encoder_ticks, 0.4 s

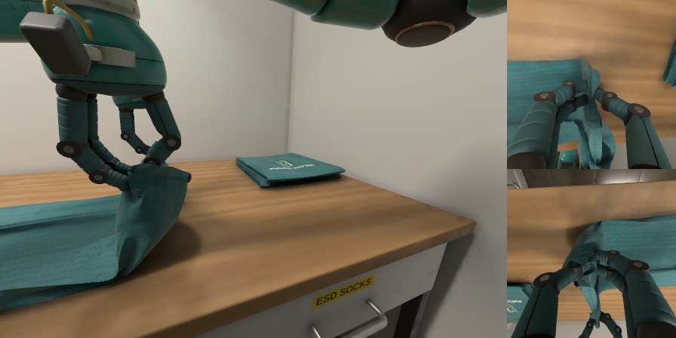R joints 112 18 -65 98 78 -98 -8, 395 138 123, 17 7 -98, -34 94 1, 0, tips 0 -8 142, 12 10 144, -12 8 144. L joints 92 61 -49 89 -95 95 -24, 586 213 122, 11 -11 -99, 32 -94 14, 4, tips 0 11 143, 12 -10 144, -12 -9 144. Torso joints 406. Base. Head 0 15. Camera 192 0 183, 97 0 -26, 0 -100 0
3327,2248,1308,3164,2941,938,1961,0,0,-8,142,12,10,144,-12,8,144,3091,2745,1492,3058,964,3127,1769,4,0,11,143,12,-10,144,-12,-9,144,406,0,0,2048,2047,2220

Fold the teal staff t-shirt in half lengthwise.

3370,2209,1315,3145,2931,924,1987,0,0,12,130,12,-7,137,-12,-8,136,3068,2808,1533,3098,1000,3111,1753,0,0,-11,131,12,6,137,-12,7,136,406,0,0,2048,2047,2220
